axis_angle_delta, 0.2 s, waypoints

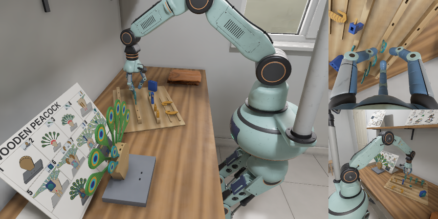R 565 -132 139, -1 0 -100, 94 34 -1, 32, tips 0 -24 146, 21 12 147, -21 12 147. Base. Camera 312 805 595, 9 -85 -52, -99 -11 2

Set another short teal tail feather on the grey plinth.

position: 0.0 0.0 -0.8; gripper: 2.3; thumb: 0.0 0.4 0.0; index: -0.4 -0.3 0.0; middle: 0.5 -0.2 0.0
base: 0.0 0.0 0.0
